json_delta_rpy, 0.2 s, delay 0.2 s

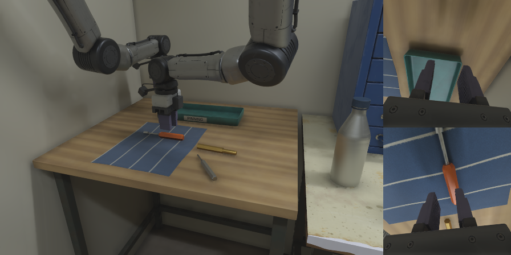R 313 113 58, 0 0 -100, 100 9 0, 28. L 545 300 99, 0 0 -100, 99 15 0, 40. Base. Camera -336 -348 372, 80 46 -38, 49 -87 -3

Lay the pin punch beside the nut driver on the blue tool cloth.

{"right": {"position": {"x": -22.2, "y": -38.5, "z": 2.3}, "rotation": {"roll": 0.0, "pitch": 0.1, "yaw": -10.7}, "grip": 0.50}}
